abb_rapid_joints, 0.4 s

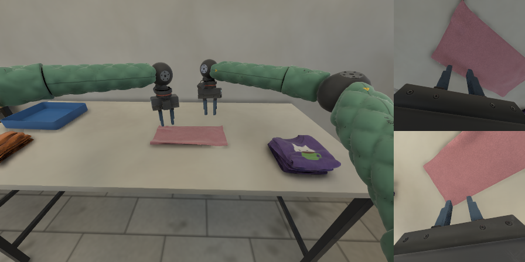R joints 101 25 -98 74 -70 101 -110, 885 -100 91, -28 -4 -96, 34 93 -14, 35. L joints 105 36 -100 99 105 -87 79, 786 105 93, -5 -2 -100, 30 -95 1, 35. Torso joints 461. Base. Camera 154 -3 442, 85 -3 -53, -4 -100 0
T_ROB_R: MoveAbsJ [100.7,25.1,-97.9,73.6,-69.7,101.4,-110.1], vmax, fine, tool0;
T_ROB_R: g_MoveTo 34.8;
T_ROB_L: MoveAbsJ [105.5,36.0,-100.2,99.1,104.6,-87.1,78.9], vmax, fine, tool0;
T_ROB_L: g_MoveTo 34.8;
Set_torso [461.4];
Set_base [0.0,0.0,0.0];

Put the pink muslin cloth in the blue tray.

T_ROB_R: MoveAbsJ [99.4,24.0,-96.1,74.9,-71.4,98.9,-119.7], vmax, fine, tool0;
T_ROB_L: MoveAbsJ [106.4,35.7,-100.8,106.2,96.7,-82.6,73.8], vmax, fine, tool0;
T_ROB_L: g_MoveTo 37.7;
